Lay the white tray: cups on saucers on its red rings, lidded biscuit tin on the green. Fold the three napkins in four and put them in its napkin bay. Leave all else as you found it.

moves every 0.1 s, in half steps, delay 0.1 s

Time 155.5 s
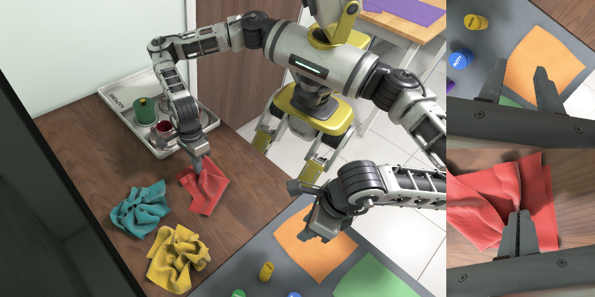C550 R491684384515597480442525577002e460632463 L554652323485599508547500588036e632613328

R500498500
R500488500
R502478499
R502472496
R505468494
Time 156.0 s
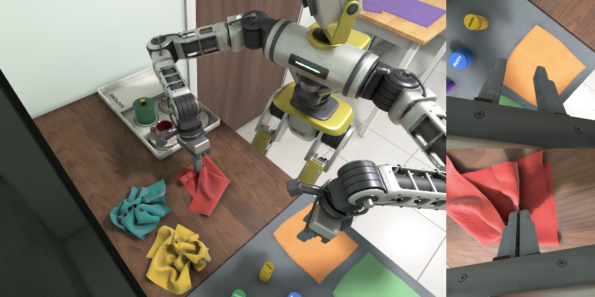C550 R491680384515597479442525577002e460631463 L554652323485599508547500588036e632613328

R509466488e498480484
R511464484503500500500
R514464482504500502500
R517464477504500505500
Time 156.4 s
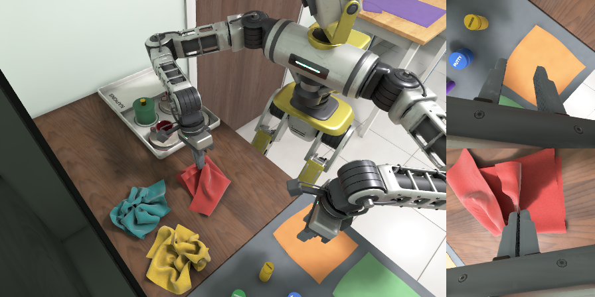C550 R494673381515597481442524578002e460627460 L554652323485599508547500588036e632613328

R523468470505500504500
R526470465505500504500
R528474461505500504500
R530478457506500505500
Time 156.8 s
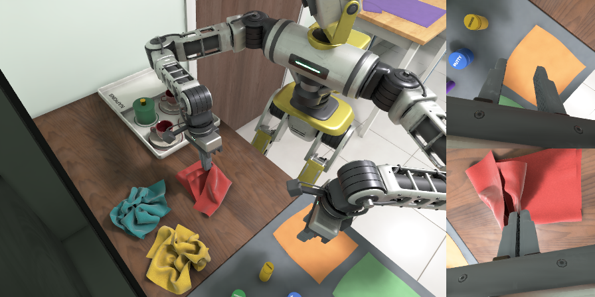C550 R499666374512598484441519579002e462624449 L554652323485599508547500588036e632613328

R533486454506500505500
R536492452506500505500
R535498450506500505500
R535506450506500505500
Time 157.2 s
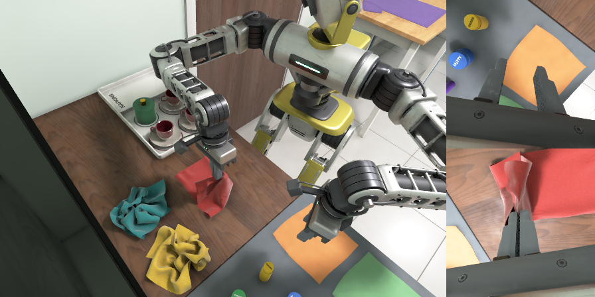C550 R506663364508599490441513579002e468621435 L554652323485599508547500588036e632613328

R533514454506500505500
R532520456505500506500
R530524460505500506500
R528530464505500504500
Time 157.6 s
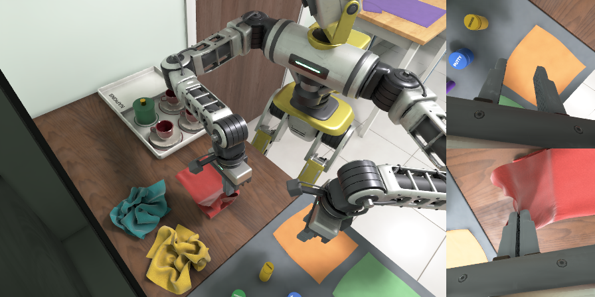C550 R514666354504600495440506580002e477621422 L554652323485599508547500588036e632613328

R521532469505500504500e536502468
R518536474
R516536478502500503500
R513536485
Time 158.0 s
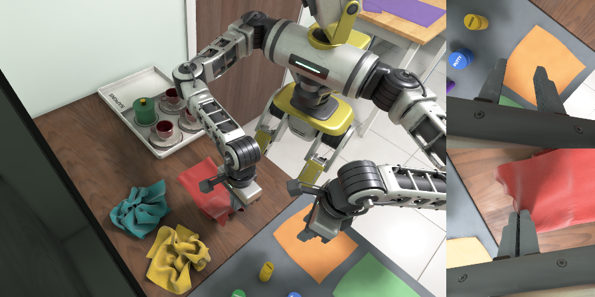C550 R518674348501600499440502580002e485622414 L554652323485599508547500588036e632613328

R509534488
R505532494500500500500
R502530496
R502526496501500502500
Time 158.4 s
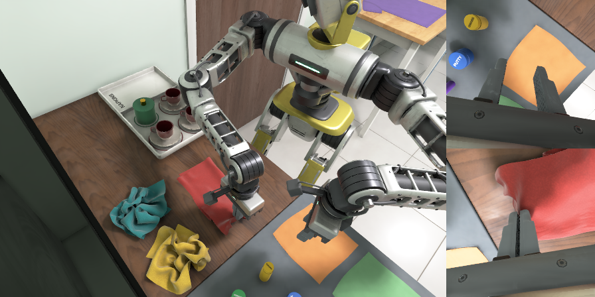C550 R520681346500600499440501580002e489625412 L554652323485599508547500588036e632613328

R502514499
hold
hold
hold
R500502500500500500514
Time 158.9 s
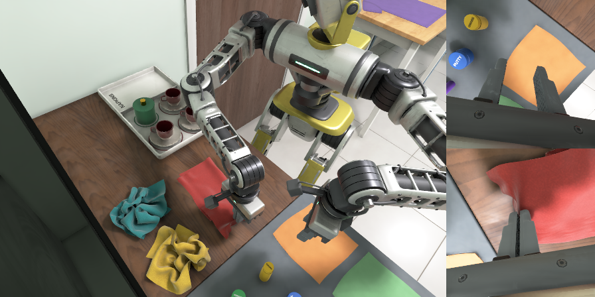C550 R520684345500600500440500580002e491627411 L554652323485599508547500588036e632613328

R500504500500500500530
R500504500
R500500500
R500482503500496500500
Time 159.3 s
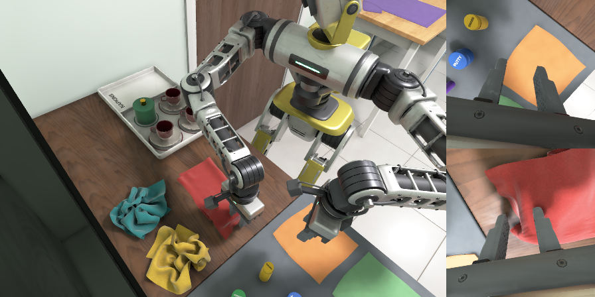C550 R520684345500600500440500580032e491627411 L554652323485599508547500588036e632613328

R499460508500492500504
R496448518500488500500
R495446526500488500503
R495450536500488500500e467470523
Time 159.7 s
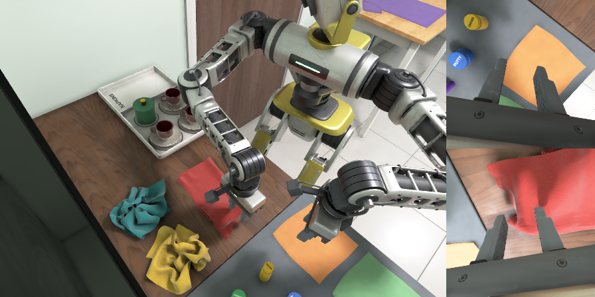C550 R520677347500600500436500577036e488624412 L554652323485599508547500588036e632613328

R495452546502488499500e465476527
R495458552502486499500e465480530
R493462556500486500504e462488536
R493468556500488500500e464488538
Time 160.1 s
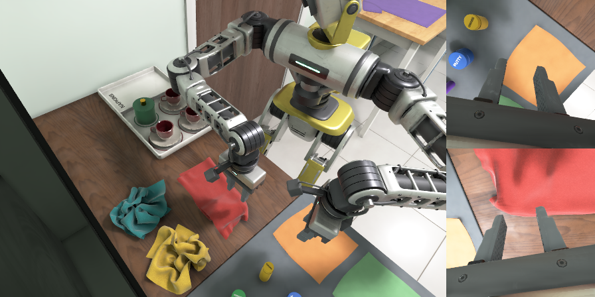C550 R519667357500600500429500570039e481619418 L554652323485599508547500588036e632613328

R493474556502488499500 L500500500500498500500
R495478552503490500500
R494482545501492502500
R497490525500494500500
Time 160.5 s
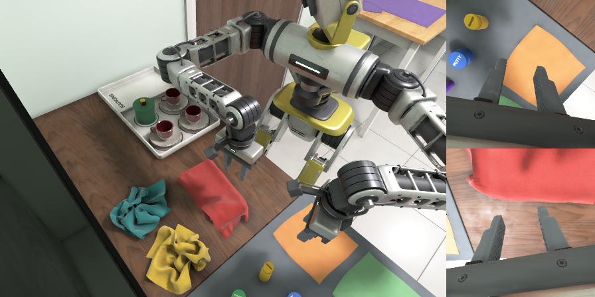C550 R517661369500600500423500563043e473617426 L554652323485599508547500589036e632613328

R499496508502498499503
hold
R500500500500500500500
hold
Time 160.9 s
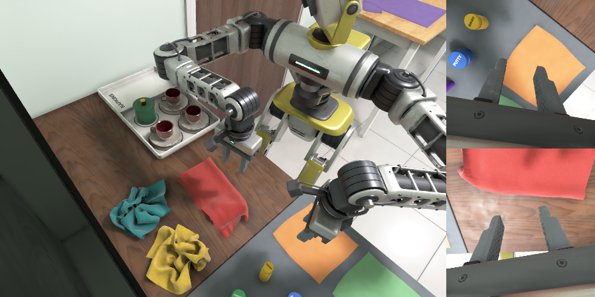C550 R517659372500600500421500562046e472616428 L554652323485599508546500589036e632613328

hold
hold
R494504512497502502500 L483504508500516500500
R488508524495504504497 L468508517499532498500
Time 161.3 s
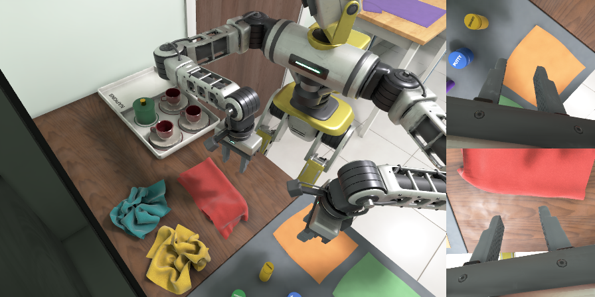C550 R516659373500600499421500562046e472616428 L553652323485599508548500588036e632613328

R485510529494506505500 L460508520498538497500e456492496
R487510530495506506500 L462508519496538498500e459494496
R487508530495506506500 L463508518497538500500
R486508528495506506500 L463510518497536500503
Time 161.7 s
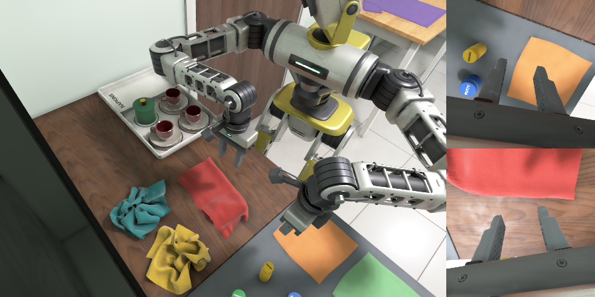C550 R513661379495600495424500565043e468617433 L545653327489599510571501571036e623612327

R485510529495506506500 L462510519497536500500
R486508531494506505497 L462508519497536500500
R486508531494506505500 L463508518498538497500
R486508528495506506500 L463508518498538497500
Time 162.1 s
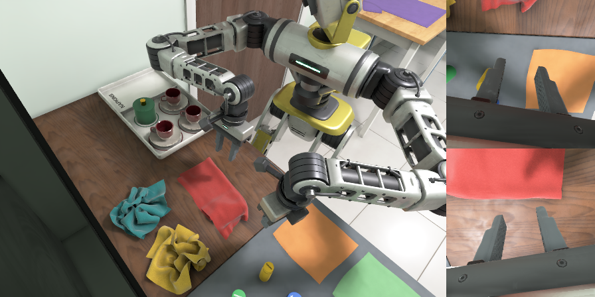C550 R510663385491599490427500568040e464618440 L537656331493599511587501548039e613613327

R486508528495506506500 L462508519497536500500
R486508531495506506500 L462510519497536500503
R486508531494504505500 L462508519497536500500
R486508528494504505500 L463508518497536500500
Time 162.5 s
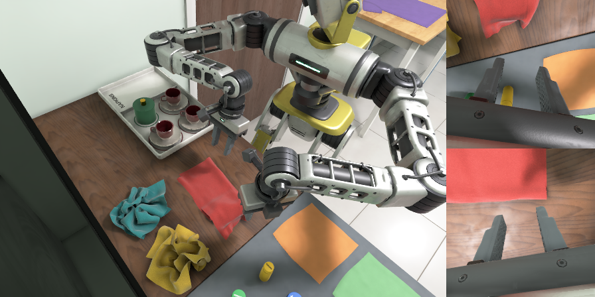C550 R507665392486598486430500571040e462619447 L528657335497599510598500522042e602614329

R486508528495506506500 L462508516497538500500
R487510525495506506500 L462510519497536500500e454496515
R488514514495504504500 L459510532497532500500e453494518
R493516500498504501500 L454510542498530501500e450500520
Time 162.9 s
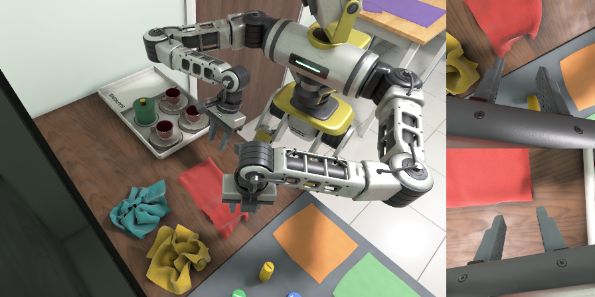C550 R504667398481597483433500574040e460620453 L520660340501600509600500495042e592614332

R494516492 L451512550498530501500e445504524
R496516491500502500500 L447516553498530501500e445502530
R494518492500502500500 L445518557498532501500
R494518492500502500500 L445518557498534501500
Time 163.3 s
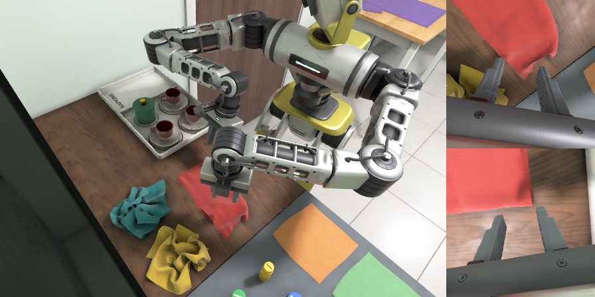C550 R503670396480596482434500575040e460622454 L509662351502600507596500471042e580614337

R494518492500502500500 L445522560498534501500
R496518491500504500500 L445524560498534501500
R496518491 L447528559498534501500
R494516492500502500500 L450530556498534501500
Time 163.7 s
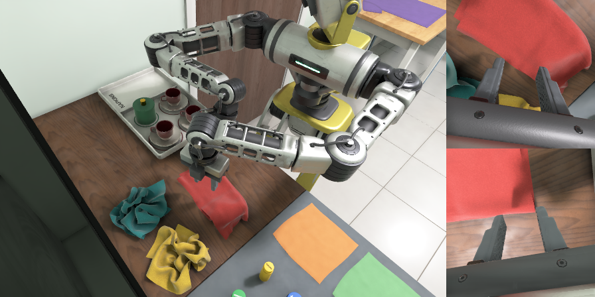C550 R502675394480597483436500577040e460624453 L496667364504600506585500447042e567616347

R494516492500502500500 L454534555498534501500
R494518492500502500500 L457540553498532501500
R494518492500502500500 L464546545498530501500
R494516492500502500500 L474544538500526503500
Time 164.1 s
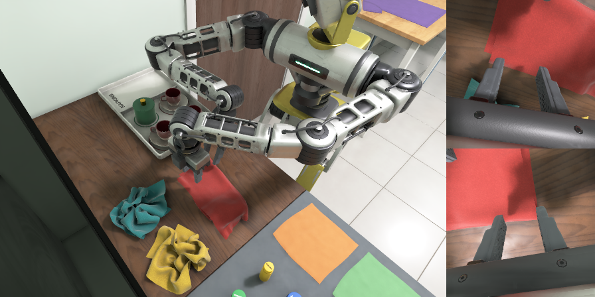C550 R500678393480597484437500578040e461626453 L486676375505600504569499428042e556619360

R496510495500502500500 L487528523501516502500
L496510505
hold
hold
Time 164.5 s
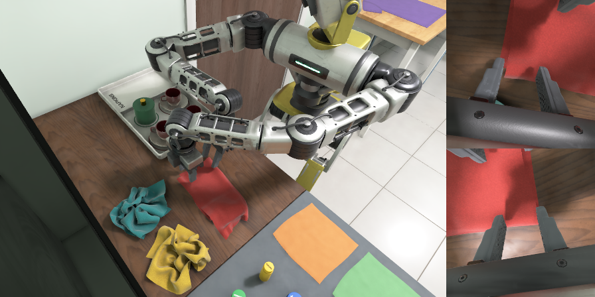C550 R500680392480597484438500579040e461627453 L484681379504600503561500421042e553622366

R500508500 L499508498
R500516500 L497518500
R500520500 L498522501
R500520500 L498520501
R502516499e498500501 L500514500
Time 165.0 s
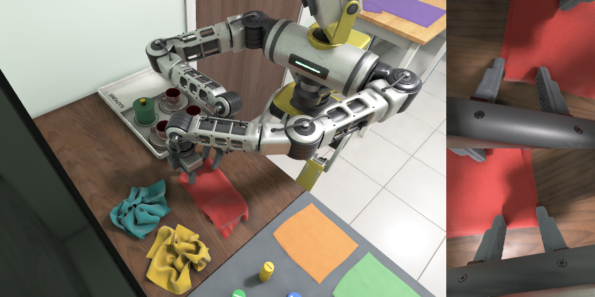C550 R499683392480597484438500579040e461628453 L483684379504600504562500421042e553624367

R502510499500500500497 L500510500
R500508500 L500508500
R500508500 L500508500
hold
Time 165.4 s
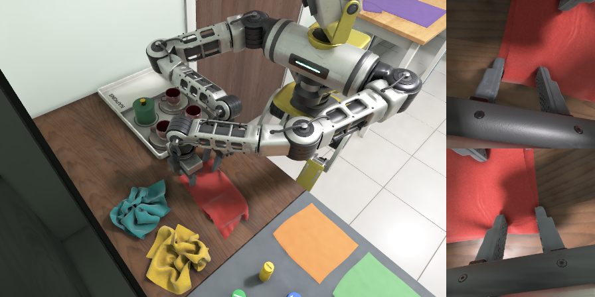C550 R500686392479597484438500579037e461629453 L483686379504600504562500421042e552625368

hold
R500506500500500500490 L500506500500500500490
R500506500500500500490 L500506500500500500490
R498506501502500499503
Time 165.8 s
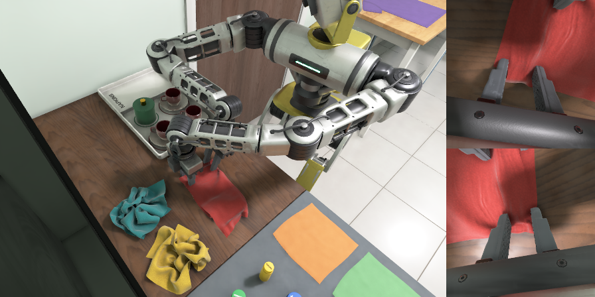C550 R500686391479596484438500579027e461629453 L484686379504600503562500421032e552625368

hold
hold
hold
R500506500500500500490 L498506501502500499490
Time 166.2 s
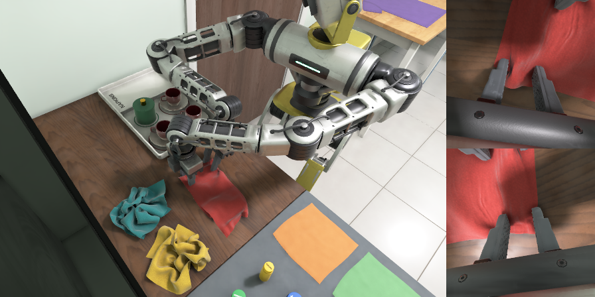C550 R500686391479597484438500579030e461629453 L484686379504600502562499421032e552625368

R500506500500500500490 L498506501502500499490
L500506503503500500503
R500506503499500498503
hold
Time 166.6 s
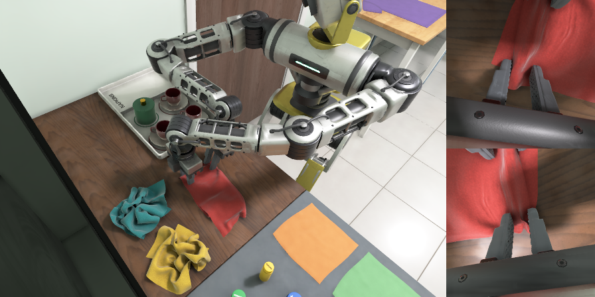C550 R500686391479596484438500579023e461629453 L483686379504600503562500421025e552625368

R500506503502500499500
hold
R500506500502500499490 L500506500500500500490
R500506500500500500490 L500506500500500500490
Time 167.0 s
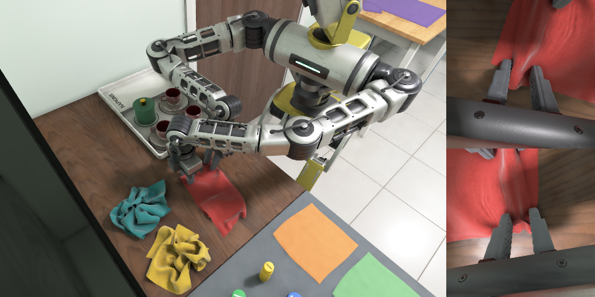C550 R500686391480597484438500579023e461629453 L483686379504600503562500421023e552625368

hold
hold
R500506503502500499495 L501506502502500499492
L501506502502500499492
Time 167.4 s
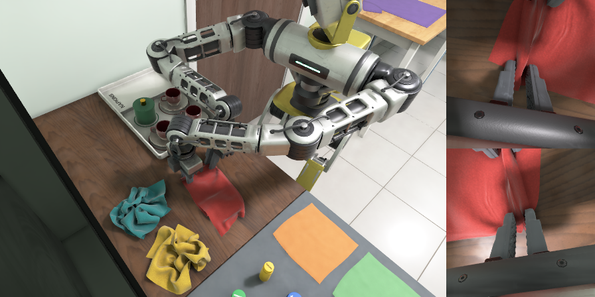C550 R500686391479596483438500579013e461629453 L483686379504600503562500421009e552625368

R500506500
hold
hold
R500506500500500500495
hold
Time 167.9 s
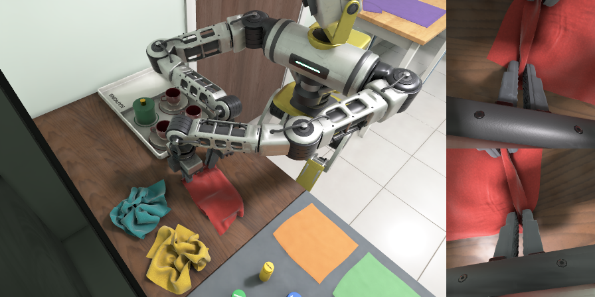C550 R500686391479596484438500579002e461629453 L483686379504600503562500421008e552625368

hold
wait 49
L498504504500500500510
L495502506500500503520e496494501
L493502508
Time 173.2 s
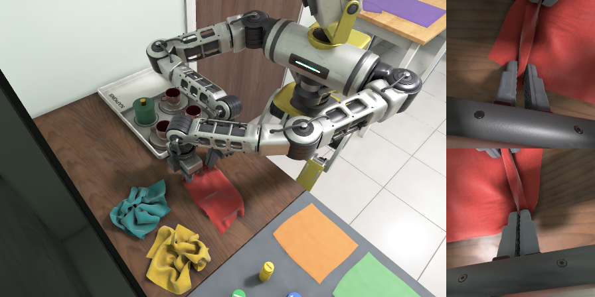C550 R500686392479596484439500579002e461629453 L483686380503600503562500421025e552625368

L493502508500500500510
L493502510
L493502510
L495504506497500500500
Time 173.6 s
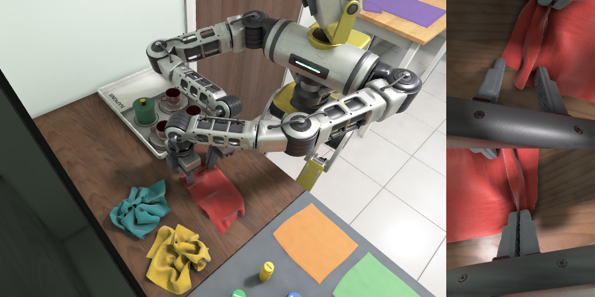C550 R500686391479596484438500579002e461629453 L482686381503600502562500421039e551624370

L500508503496500498500
L500508500
L500510500e501514504
hold
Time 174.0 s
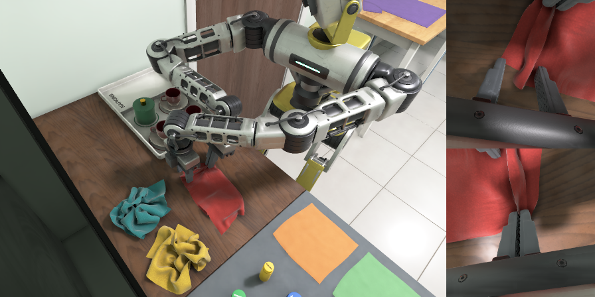C550 R500686392479596484439500579002e461629453 L481686382504600500562498421039e550624372

hold
hold
R500502500493500510500 L500502500500500500500
R498500501486500518500 L501494502498500501492
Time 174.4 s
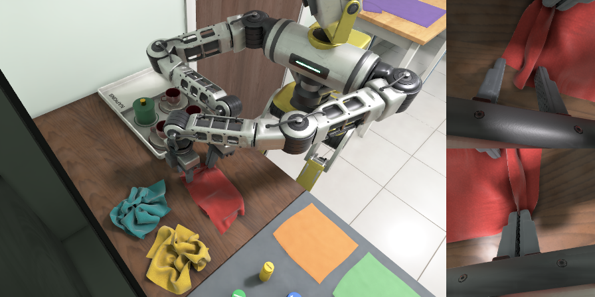C550 R500686391478596483439500579002e461629453 L481686382504600500562498421039e550625373

R498500501488500514500 L512492506497500502500
L520496510495500504500
L515504506
R500502500 L507510502
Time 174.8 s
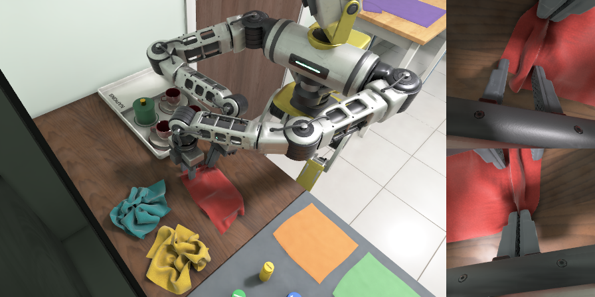C550 R500685392471593476438500579002e462630452 L484686383502600497562497421031e552625368

L503512500
L500510500502500499503
hold
hold
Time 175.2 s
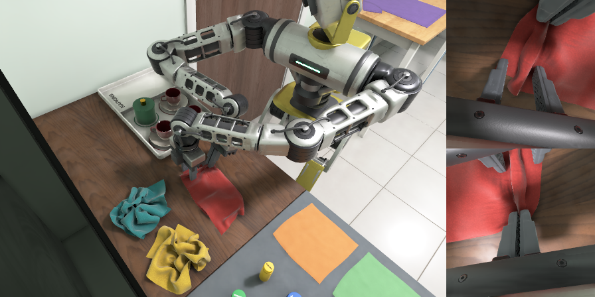C550 R500685392470593477438500579002e462629452 L484686384502600498562498421033e553626367

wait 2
L503510498499500498493
L505510496499500498490
L505510494
L505510494498500497493
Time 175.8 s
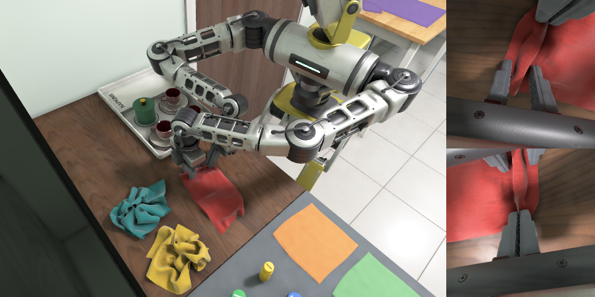C550 R500685392470593476438500579002e462630452 L484686383501600498562498421024e553626367

L507510492
L507510492
L505510494498500497500
hold
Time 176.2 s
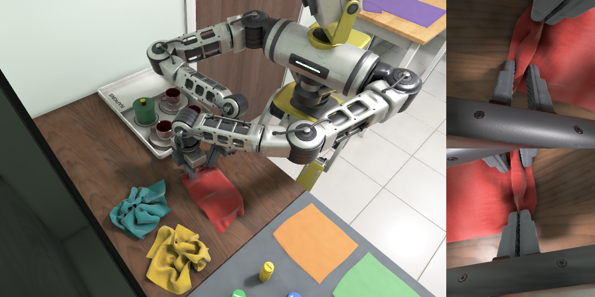C550 R500685392470593476438500579002e462630452 L485686383502600498562497421017e554626366

hold
hold
L505510494498500497494
L506510491498500497492
L507510490499500498496
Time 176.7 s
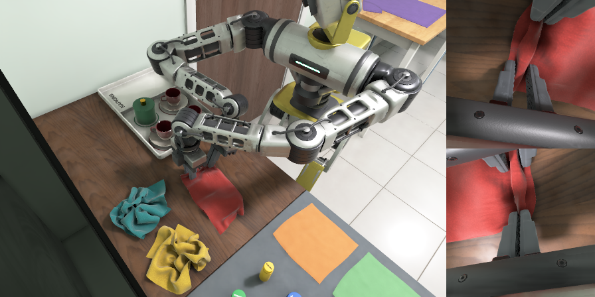C550 R500685392470593476438500579002e462630452 L485686383502600497562497421011e554626366

L507508490
L507508492499500498495
L504506495
hold
